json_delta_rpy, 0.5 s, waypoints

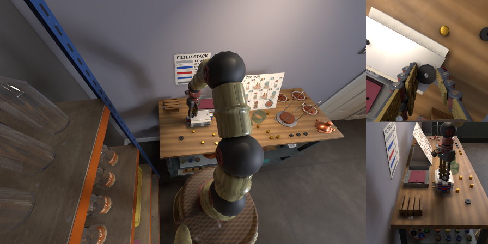R 595 -107 116, 0 0 -100, -31 95 0, 33. Base. Camera 45 167 927, 52 -19 -83, -34 -94 0

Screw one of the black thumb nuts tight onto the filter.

{"arm": {"position": {"x": 0.1, "y": -0.4, "z": 0.3}, "rotation": {"roll": 0.0, "pitch": 0.0, "yaw": -16.5}, "grip": 0.37}, "base": {"forward": -0.1, "left": 0.0, "turn_left": 0.0}}
